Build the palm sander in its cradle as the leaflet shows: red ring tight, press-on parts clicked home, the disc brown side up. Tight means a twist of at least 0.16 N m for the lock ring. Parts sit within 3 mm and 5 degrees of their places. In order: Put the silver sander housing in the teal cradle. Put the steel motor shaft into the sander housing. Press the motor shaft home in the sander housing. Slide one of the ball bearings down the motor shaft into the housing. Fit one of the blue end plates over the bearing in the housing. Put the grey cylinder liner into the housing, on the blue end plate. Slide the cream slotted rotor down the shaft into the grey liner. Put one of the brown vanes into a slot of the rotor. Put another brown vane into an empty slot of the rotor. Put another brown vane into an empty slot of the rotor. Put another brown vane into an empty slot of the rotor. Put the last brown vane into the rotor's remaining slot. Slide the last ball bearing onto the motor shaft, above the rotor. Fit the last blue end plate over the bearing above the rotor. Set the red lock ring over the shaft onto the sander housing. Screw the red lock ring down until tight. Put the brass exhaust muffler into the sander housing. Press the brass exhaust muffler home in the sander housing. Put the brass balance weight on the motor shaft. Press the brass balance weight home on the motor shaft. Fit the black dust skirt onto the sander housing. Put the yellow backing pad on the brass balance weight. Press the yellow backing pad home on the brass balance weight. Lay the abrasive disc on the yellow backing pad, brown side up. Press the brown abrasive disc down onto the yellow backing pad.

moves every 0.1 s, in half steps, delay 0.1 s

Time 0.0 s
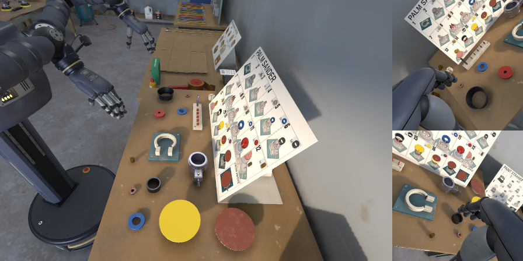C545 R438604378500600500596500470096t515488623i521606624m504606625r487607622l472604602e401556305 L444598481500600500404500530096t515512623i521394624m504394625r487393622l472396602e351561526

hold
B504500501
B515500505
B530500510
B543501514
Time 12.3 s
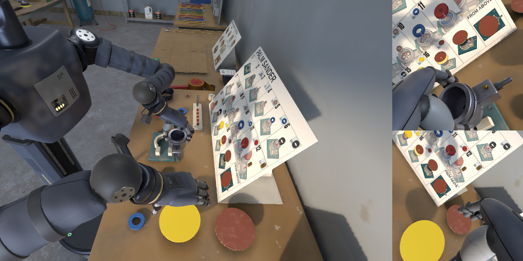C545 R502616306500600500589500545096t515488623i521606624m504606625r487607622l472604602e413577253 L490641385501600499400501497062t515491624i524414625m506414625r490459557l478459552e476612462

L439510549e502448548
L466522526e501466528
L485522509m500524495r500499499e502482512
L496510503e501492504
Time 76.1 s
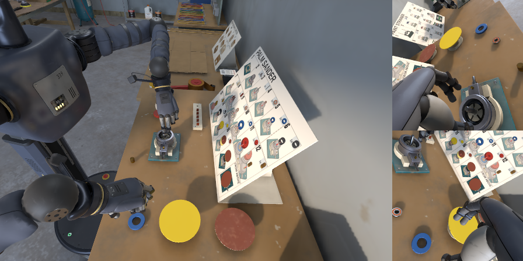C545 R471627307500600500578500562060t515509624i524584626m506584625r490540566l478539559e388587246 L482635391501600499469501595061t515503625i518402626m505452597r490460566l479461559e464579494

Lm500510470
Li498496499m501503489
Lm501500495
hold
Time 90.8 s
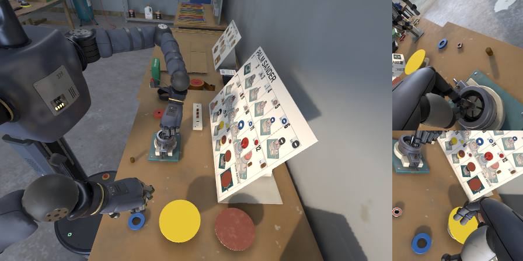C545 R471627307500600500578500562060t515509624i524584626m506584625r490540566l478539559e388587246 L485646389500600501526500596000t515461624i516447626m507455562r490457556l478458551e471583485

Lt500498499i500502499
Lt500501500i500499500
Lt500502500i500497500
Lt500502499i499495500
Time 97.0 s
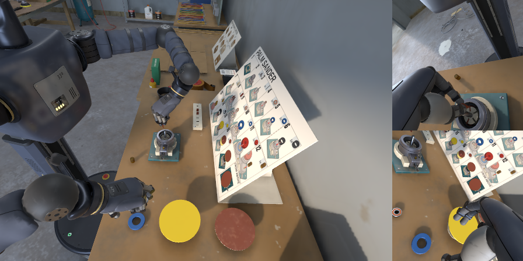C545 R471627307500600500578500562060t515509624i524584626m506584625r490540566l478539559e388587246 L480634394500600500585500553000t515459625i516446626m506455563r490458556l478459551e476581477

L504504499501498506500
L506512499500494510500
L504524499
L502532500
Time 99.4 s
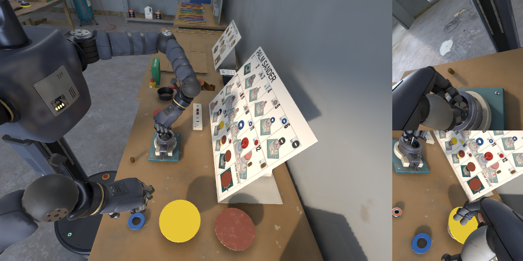C545 R471627307500600500578500562060t515509624i524584626m506584625r490540566l478539559e388587246 L480646394495600500583504555003t514466625i515440626m506456567r490460561l479461555e476587476

L500492500t501500499m500499504r500500502
L500476500m500500502r500500502l501500502
L501456504m500500502r500500502
L503434508500496500500r500500502l500500502
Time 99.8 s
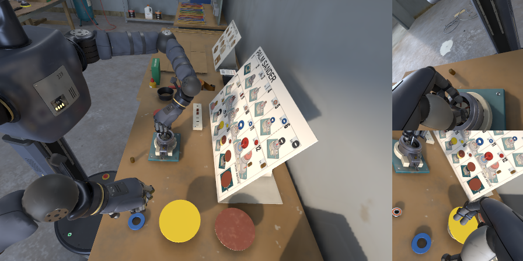C545 R471627307500600500578500562060t515509624i524584626m506584625r490540566l478539559e388587246 L481641394495600500583504555003t515466624i515440626m506456572r490460564l479461558e476585476

L521442527502482500500m500500501r500500502
L545476563502464500500m500501501e465484560
L561506589502450498500e450494577
L569520598502444498500m500501501e444500576
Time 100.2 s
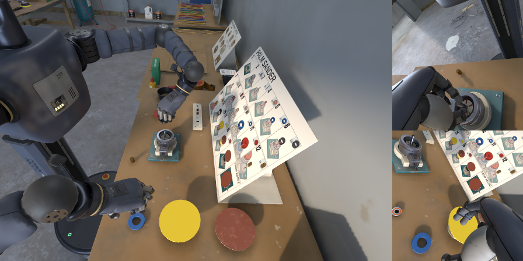C545 R471627307500600500578500562060t515509624i524584626m506584625r490540566l478539559e388587246 L489634406496600500568502573003t515466624i516440626m506456574r490460566l478461559e469581488

L569526598502442498500e444504566
L568526594502444498500
L566526592501444496500
L566526594501444496500
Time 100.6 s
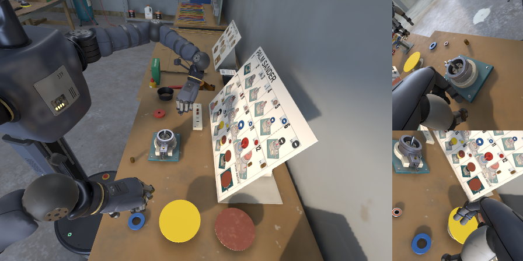C545 R471627307500600500578500562060t515509624i524584626m506584625r490540566l478539559e388587246 L502639424497600500536501593003t515466624i516440626m506457574r490460566l478461559e458583500

L561526587502450498500
L551528573502458498500
L534530547502472498500
L516530522500486498500e493502505
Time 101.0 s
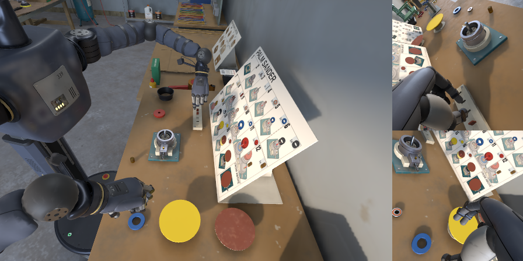C545 R471627307500600500578500562060t515509624i524584626m506584625r490540566l478539559e388587246 L515646442499600500500500600003t515466624i516440626m506457574r490460566l478461559e452585505

L505524505
hold
hold
L498500500
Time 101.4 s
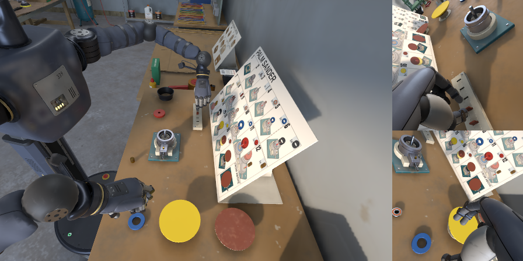C545 R471627307500600500578500562060t515509624i524584626m506584625r490540566l478539559e388587246 L516649443500600500499500600003t515466624i516440626m506457574r490460566l478461559e452585505

hold
L502508498
L504524497
L504534497
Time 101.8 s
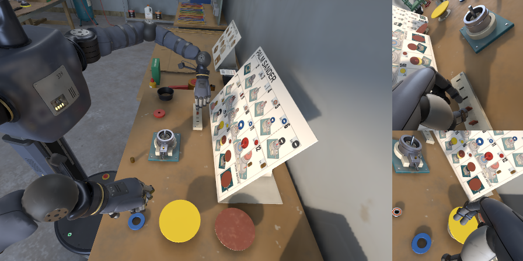C545 R471627307500600500578500562060t515509624i524584626m506584625r490540566l478539559e388587246 L516650443500600500499500600003t515466624i516440626m506457574r490460566l478461559e452586504

L502532498
L500522498
L500510500
hold
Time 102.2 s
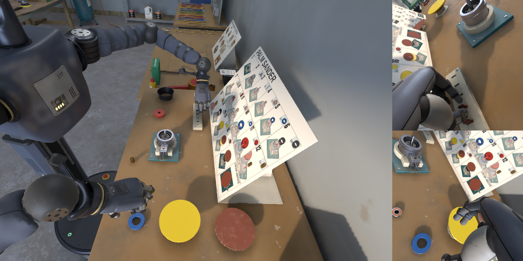C545 R471627307500600500578500562060t515509624i524584626m506584625r490540566l478539559e388587246 L516656443500600500499500600003t515466624i516440626m506457574r490460566l478461559e453588504

hold
Lt500497501i501506500
L500500500
Lt500496500i501507499
Lt500494499i501505499
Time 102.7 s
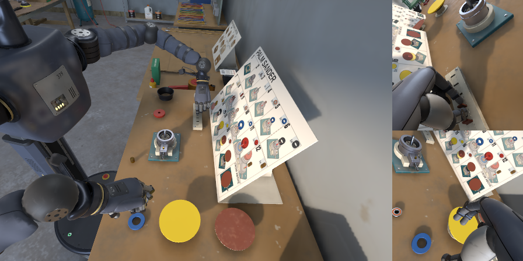C545 R471627307500600500578500562060t515509624i524584626m506584625r490540566l478539559e388587246 L516656443500600500499500600000t515464625i516446626m506457574r490460566l478461559e453588504

L500498500t499494500
L500486500t500498499
L500468498t501495498i501507497m500500498r500500499l501499499
L495448495502498500500t501493497i501510496m500500497r500500497l501499497
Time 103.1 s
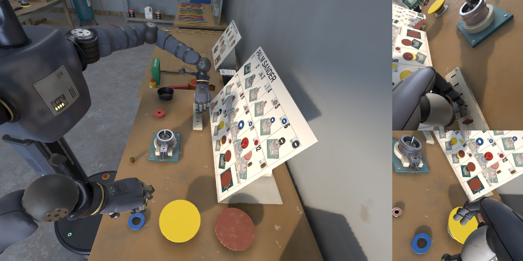C545 R471627307500600500578500562060t515509624i524584626m506584625r490540566l478539559e388587246 L516654442500600500499500600000t515462625i517446626m506457574r490460566l478461559e453587504

L488436486502494500500m500500497
L470440456500480500500t501491497m500500497r500500497e482474515
L453454427500466500500m500500497r500500497l500500498e481474517
L440466411500458500500m500500497l500500498
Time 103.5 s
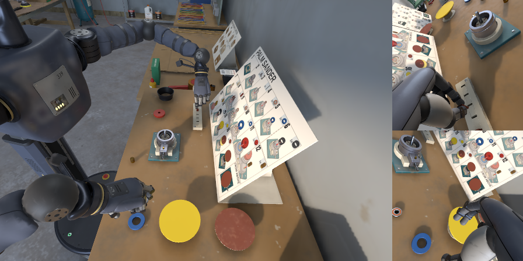C545 R471627307500600500578500562060t515509624i524584626m506584625r490540566l478539559e388587246 L510641433500600501484499599000t515461624i517448625m506457570r490460562l479460556e449582507

L438470405500456500500m500500497r500500497l500500498
L440472405498456500500m500500497r500500497l500499498
L440472409498456500500
L440474409498456500500m500500497r500499498l500499498
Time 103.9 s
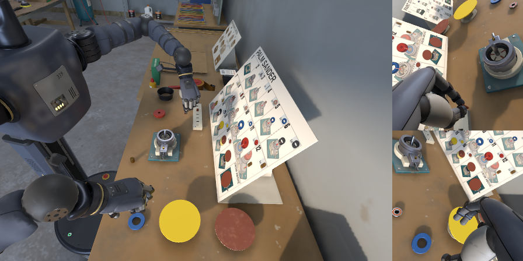C545 R471627307500600500578500562060t515509624i524584626m506584625r490540566l478539559e388587246 L499636416500600501457500591000t515461624i517448625m506456567r490460559l479460553e451579506

L442474410500456500500e557478452
L448480419498462500500e560478445
L459488434498468500500m500499498r499499499l500499499
L475506460498480502500
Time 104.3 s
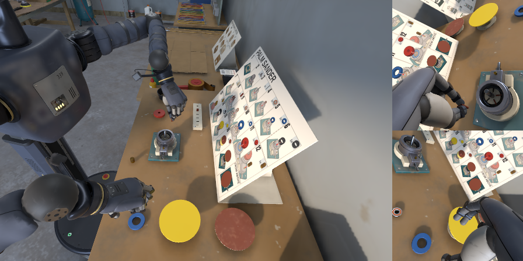C545 R471627307500600500578500562060t515509624i524584626m506584625r490540566l478539559e388587246 L486631396501600500431500573000t515461624i517448625m507456564r490459557l478459552e463575495

L489520482500490502500
L495518497r500499499
hold
hold
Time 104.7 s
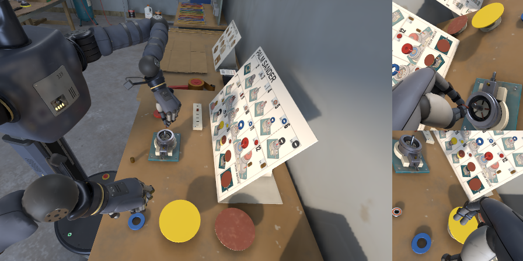C545 R471627307500600500578500562060t515509624i524584626m506584625r490540566l478539559e388587246 L484634394500600500428500570000t515461624i517448625m507455563r490458556l478458551e466576492

hold
L502502500498494498500
L502506502495488497500
L500508502495486497500
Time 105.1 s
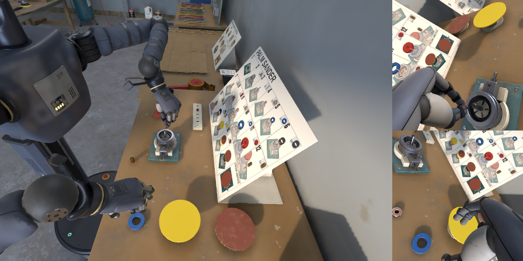C545 R471627307500600500578500562060t515509624i524584626m506584625r490540566l478539559e388587246 L485634394501600499425502566000t515461624i517448625m507455563r490458556l478458551e466577492

L500508500495488497500
L500518500
L500532500
L500540500500498500500
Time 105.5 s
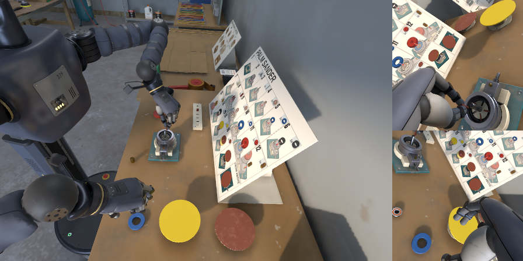C545 R471627307500600500578500562060t515509624i524584626m506584625r490540566l478539559e388587246 L485638394503600497422504562000t515461624i517448625m507455563r490458556l478458551e466580491

L500540500
L500528500
L500516500
L498512500
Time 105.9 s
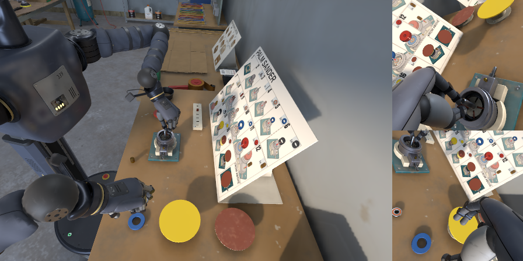C545 R471627307500600500578500562060t515509624i524584626m506584625r490540566l478539559e388587246 L485645394502600497421504562000t515461624i517448625m507455563r490458556l478458551e467584491

L500510500
L500506500
hold
hold
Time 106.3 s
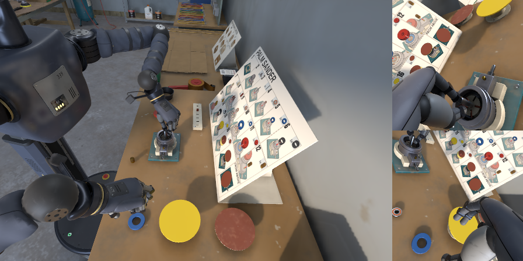C545 R471627307500600500578500562060t515509624i524584626m506584625r490540566l478539559e388587246 L485646394503600497421504562000t515461624i517448625m507455563r490458556l478458551e467585491

hold
Lt501496499i501504499
Lt499500500i500501500
Lt500502500i500499500
Lt500503500i500498500
Lt500503500i499496500
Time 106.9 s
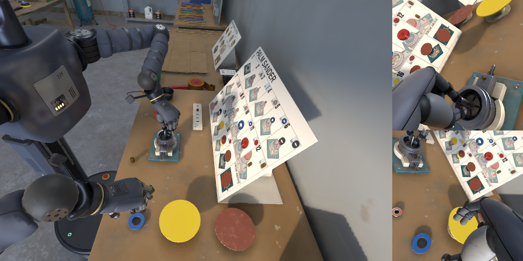C545 R471627307500600500578500562060t515509624i524584626m506584625r490540566l478539559e388587246 L485646394503600497421504562000t515463624i516447625m507455563r490458556l478458551e467585491

hold
Li499496500m500500502r500501502l500501502
Lm500500504r500501504
Li500497500m500503506r500501503l501502505
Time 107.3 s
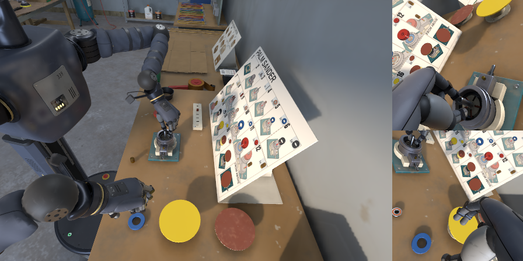C545 R471627307500600500578500562060t515509624i524584626m506584625r490540566l478539559e388587246 L485646394503600497421504562001t515465624i516442625m507455565r490459558l478459553e467585491

Lm500501507r500501506l500501503
L500490500m500499504
L500474500m500499504r500501504l500500502e500480502
Re500502500 L503450504500502500500r500500502e495466507
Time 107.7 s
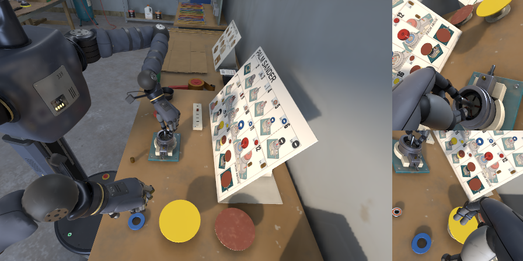C545 R471627307500600500578500562060t515509624i524584626m506584625r490540566l478539559e388587246 L485645394502600497421504562002t515465624i516440625m507456571r490460563l478460556e467583491

L505426507500504500500m500500502r500500502e488454512
L525434528500512500500m500500502l500500502
L555472564502528500500
L575504587502538502500
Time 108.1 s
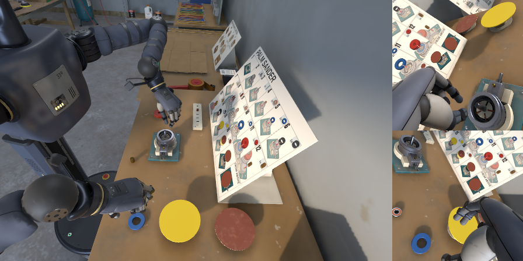C545 R471627306500600500578500562060t515509624i524584626m506584625r490540566l478539559e388587246 L489632398503600497426504567002t515465624i516440626m507456574r490460566l478460558e459577499

L580516592502540500500
L574520591502540500500l501501501
L563522589502540500500
L554522590502542500500
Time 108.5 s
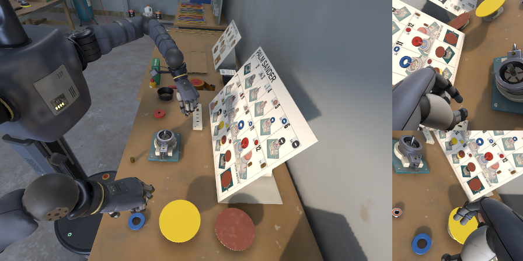C545 R471627307500600500578500562060t515509624i524584626m506584625r490540566l478539559e388587246 L506636420501600498452502588002t515466624i516440626m507456574r490460566l479461559e450579507

L543526600502548500500
L535530612502554500500
L526532605502552500500
L518532584502544502500
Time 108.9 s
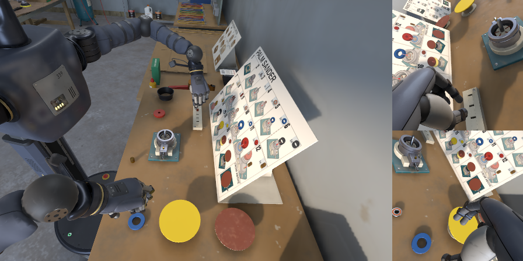C545 R471627307500600500578500562060t515509624i524584626m506584625r490540566l478539559e387587246 L514642440501600499482501598002t515466624i516440626m507456574r490460566l479461560e448583508

L510534549502528502500
L503534520502512500500
L499522504
hold
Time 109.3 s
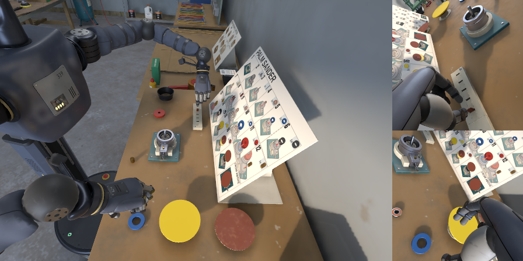C545 R471627307500600500578500562060t515509624i524584626m506584625r490540566l478539559e388587246 L516649450500600500499500600002t515466624i516440626m507456574r490460566l479461560e449585507

hold
L500500500
L500502500
L502514498
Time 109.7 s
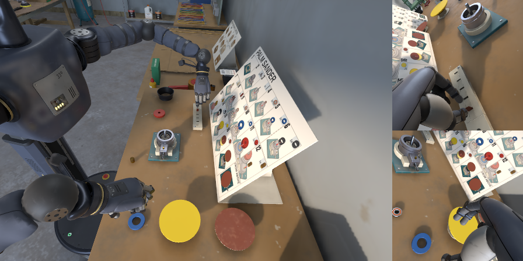C545 R471627307500600500578500562060t515509624i524584626m506584625r490540566l478539559e388587246 L516649450500600500499500600002t515466624i516440626m507456574r490460566l479461560e449585507

L504528497
L504534497
L502530500
L500518500
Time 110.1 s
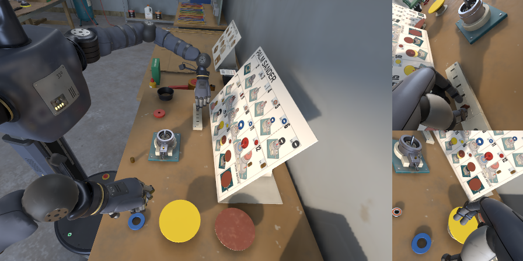C545 R471627307500600500578500562060t515509624i524584626m506584625r490540566l478539559e388587246 L516656449500600500499500600002t515466624i516440626m507456574r490460566l479461560e451587505

L500506500
hold
hold
Lt500495500i500505500
hold
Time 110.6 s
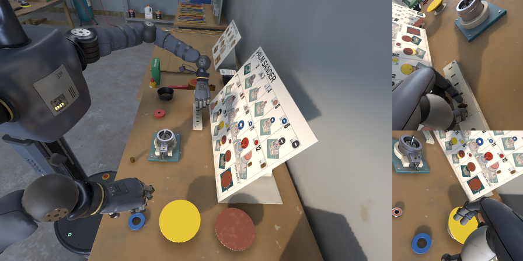C545 R471627307500600500578500562060t515509624i524584626m506584625r490540566l478539559e388587246 L516656449500600500499500600001t515465624i516441626m507456574r490460566l479461560e451587505

Lt500495500i500505500
Lt500495500i501506500
L500492500t500498499i500503499
L500478500t501495498i501506498m500500499r500500499l500500499
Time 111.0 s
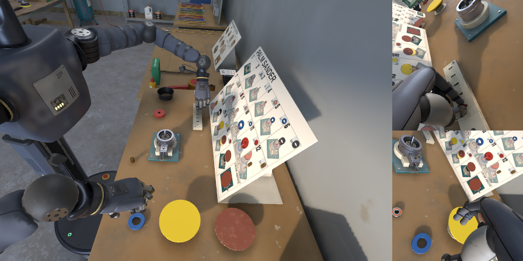C545 R471627307500600500578500562060t515509624i524584626m506584625r490540566l478539559e388587246 L516656449500600500499500600000t515461625i516446626m507456574r490460566l479461560e451587505

L499456494500498500500t501491496i501508496m500500497r500500497l500500497
L495434485500490500500l501500497
L488432464500476500500i501508497m500500497r500500497
L479452437500456500500t501492498m500500497r500500497l501499497
